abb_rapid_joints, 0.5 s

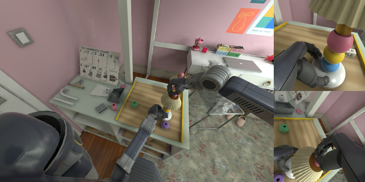R joints 40 89 -85 102 76 -60 25, 487 -48 256, 1 1 -100, 77 64 1, 0, tips 23 51 116, 23 62 124, 6 61 123, -10 41 59, -22 41 53. L joints 65 -24 -80 92 -33 -31 63, 477 -29 46, 40 -56 -72, -87 -49 -9, 58, tips 16 -10 124, 24 -83 125, 7 -83 125, -10 -40 66, -21 -40 59. Torso joints 576. Base. Camera 92 38 676, 63 20 -75, 31 -95 1
T_ROB_R: MoveAbsJ [40.4,89.2,-85.3,102.3,75.8,-59.8,25.5], vmax, fine, tool0;
T_ROB_R: g_MoveTo 0.0;
T_ROB_R: Set_thumb [23.5,50.7,116.4];
T_ROB_R: Set_index [22.7,61.8,124.3];
T_ROB_R: Set_middle [5.7,60.9,122.9];
T_ROB_R: Set_ring [-9.9,41.4,59.1];
T_ROB_R: Set_little [-21.6,40.6,52.5];
T_ROB_L: MoveAbsJ [64.8,-24.2,-80.3,92.2,-32.8,-30.5,63.4], vmax, fine, tool0;
T_ROB_L: g_MoveTo 58.3;
T_ROB_L: Set_thumb [16.0,-9.7,124.4];
T_ROB_L: Set_index [23.6,-83.2,125.3];
T_ROB_L: Set_middle [7.1,-82.7,124.8];
T_ROB_L: Set_ring [-10.0,-40.3,65.8];
T_ROB_L: Set_little [-21.4,-39.6,59.2];
Set_torso [575.9];
Set_base [0.0,0.0,0.0];

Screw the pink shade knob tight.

T_ROB_R: MoveAbsJ [40.4,89.3,-85.4,101.9,76.0,-60.2,25.0], vmax, fine, tool0;
T_ROB_R: g_MoveTo 44.3;
T_ROB_R: Set_thumb [14.4,17.1,124.4];
T_ROB_R: Set_index [23.7,75.6,126.0];
T_ROB_R: Set_middle [6.0,74.5,125.1];
T_ROB_R: Set_ring [-10.0,40.8,64.8];
T_ROB_R: Set_little [-21.3,39.7,58.3];
T_ROB_L: MoveAbsJ [65.5,-23.7,-80.4,90.7,-32.7,-30.8,63.2], vmax, fine, tool0;
T_ROB_L: g_MoveTo 59.2;
T_ROB_L: Set_thumb [5.3,-7.9,123.0];
T_ROB_L: Set_index [23.4,-82.6,125.3];
T_ROB_L: Set_middle [3.4,-82.7,126.8];
T_ROB_L: Set_ring [-10.1,-40.4,65.7];
T_ROB_L: Set_little [-21.2,-39.6,59.4];
Set_base [-0.2,-0.1,0.0];
